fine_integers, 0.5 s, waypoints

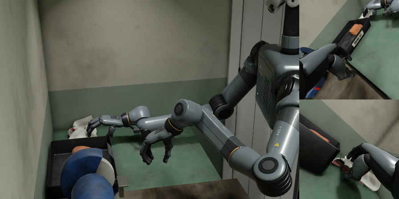R 786 -203 888, 64 10 -76, 75 10 65, 46, tips 17 15 123, 26 78 125, 6 78 124, -15 79 121. L 509 146 984, -1 1 -100, -97 23 1, 35, tips 17 -21 124, 26 -72 125, 6 -73 125, -15 -72 121. Base. Camera 480 1431 1732, 4 -92 -38, -100 -3 -2
78639,-20257,88768,17002,19557,7302,4634,1688,1525,12346,2636,7783,12459,560,7834,12443,-1541,7860,12122,50895,14555,98421,19523,-24562,-153,3538,1684,-2087,12373,2585,-7235,12452,560,-7315,12456,-1487,-7249,12083,0,0,0

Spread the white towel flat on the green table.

78933,-20165,88653,17006,19549,7303,4300,1688,1825,12346,2636,7483,12459,560,7535,12443,-1541,7559,12122,50881,14546,98425,19520,-24561,-153,3516,1680,-2098,12373,2575,-7230,12454,560,-7297,12450,-1477,-7256,12079,11,0,-2
